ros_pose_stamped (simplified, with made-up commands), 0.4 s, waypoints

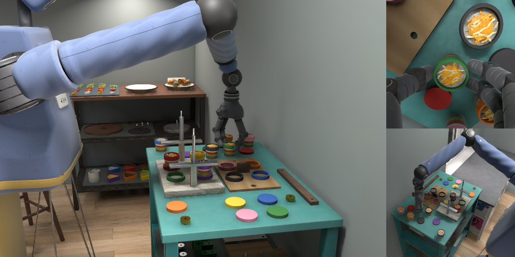R 737 164 49, 0 0 -100, -63 77 0, 47, tips 0 -36 177, 15 34 178, -15 33 179. Base. Camera 454 -1282 530, 9 96 -27, 100 -9 0
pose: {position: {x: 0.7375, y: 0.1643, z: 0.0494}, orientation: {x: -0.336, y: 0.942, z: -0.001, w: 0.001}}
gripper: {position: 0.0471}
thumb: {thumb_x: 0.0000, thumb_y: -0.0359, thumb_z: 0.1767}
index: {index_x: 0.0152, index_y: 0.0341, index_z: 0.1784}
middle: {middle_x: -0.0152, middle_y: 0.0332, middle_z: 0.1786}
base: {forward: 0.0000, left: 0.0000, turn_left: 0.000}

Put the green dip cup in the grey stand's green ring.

pose: {position: {x: 0.7377, y: 0.1642, z: 0.0582}, orientation: {x: -0.336, y: 0.942, z: -0.001, w: 0.001}}
gripper: {position: 0.0299}
thumb: {thumb_x: 0.0000, thumb_y: -0.0254, thumb_z: 0.1740}
index: {index_x: 0.0152, index_y: 0.0274, index_z: 0.1764}
middle: {middle_x: -0.0152, middle_y: 0.0256, middle_z: 0.1767}
base: {forward: -0.0006, left: 0.0008, turn_left: 0.000}
